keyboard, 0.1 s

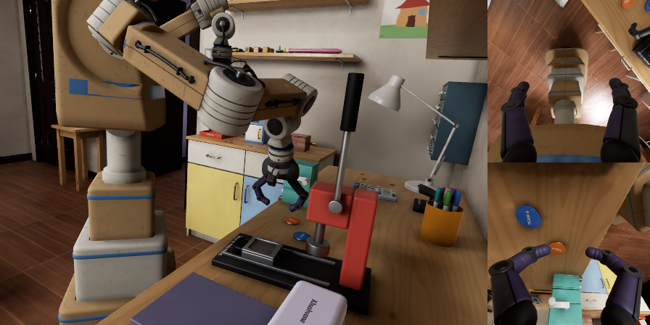R 115 298 758, 9 97 24, -92 -1 40, 52, tips 0 -36 134, 0 33 132. L -71 70 960, 0 100 0, 26 0 -96, 126, tips 0 75 146, 0 -74 147. Camera 1116, 2 24 97, 100 -7 0

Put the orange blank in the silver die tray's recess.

R> d11 f6 w10 k1 x14 thumb 0 -2 3
